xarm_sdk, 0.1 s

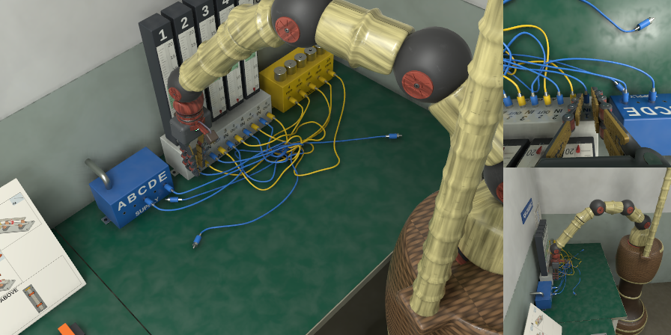R 644 416 75, 6 3 -100, -39 92 0, 18. Base. Camera -396 584 1186, 64 -20 -74, -36 -93 -6
arm.set_servo_cartesian([643.9, 416.4, 75.2, 179.8, 3.9, -157.2])
arm.set_gripper_position(118)
base.move(0.0, 0.0, 0.0)

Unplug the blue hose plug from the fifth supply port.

arm.set_servo_cartesian([635.8, 432.1, 101.5, 179.8, 3.8, -157.2])
